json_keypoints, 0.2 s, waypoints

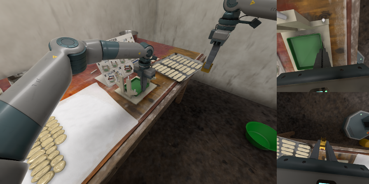R 653 -363 239, 0 0 -100, -76 65 0, 21. L 698 -35 38, 0 1 -100, -64 -77 0, 2. Base. Head 0 42. Camera 141 -2 517, 74 0 -67, 0 -100 0
{"right": {"points": [653.6, -362.4, 359.3, 668.9, -375.9, 239.3, 637.6, -349.3, 239.4]}, "left": {"points": [698.2, -35.8, 158.3, 690.7, -43.6, 38.3, 704.7, -26.4, 38.4]}, "base": [0.0, 0.0, 0.000], "head": [-0.001, 0.732]}

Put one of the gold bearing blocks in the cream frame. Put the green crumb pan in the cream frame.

{"right": {"points": [653.4, -362.0, 360.2, 660.7, -368.9, 240.2, 645.2, -355.7, 240.2]}, "left": {"points": [697.2, -35.6, 152.8, 691.3, -42.6, 32.8, 704.0, -27.2, 32.9]}, "base": [0.1, -0.1, 0.000], "head": [-0.003, 0.732]}
